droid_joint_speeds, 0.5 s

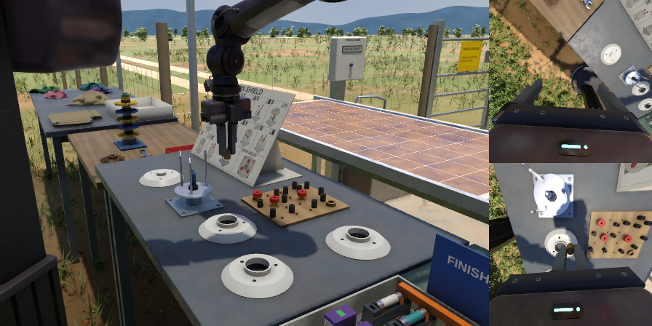R joints 85 66 -109 128 -73 -16 95, 326 -247 171, 0 0 -100, 82 -58 0, 15. L joints -25 136 32 104 -76 38 132, 462 316 444, 0 0 -100, 0 -100 0, 110. Torso joints 909. Base. Camera -511 -593 440, 89 32 -32, 34 -94 0

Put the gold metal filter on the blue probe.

[0.04, -0.83, -0.10, -0.29, 0.09, 0.06, 0.54, 1.00, 0.01, 0.00, 0.00, 0.01, 0.00, 0.00, 0.01, 0.00, 0.000, 0.000, 0.000, 0.000]
